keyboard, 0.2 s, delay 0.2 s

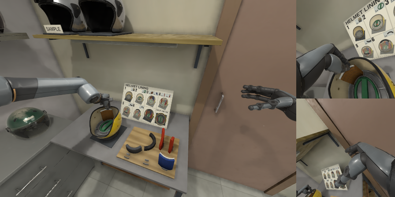R 384 227 347, -87 23 44, 43 -10 90, 96, tips 17 -13 122, 29 106 123, 6 107 125, -18 107 121. L -262 440 562, 0 99 14, 7 14 -99, 0, tips 17 -39 124, 24 -48 124, 6 -47 124, -13 -41 63. Base. Camera 612, 0 55 83, 100 0 0

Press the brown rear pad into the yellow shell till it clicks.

L> r8 s1 k1
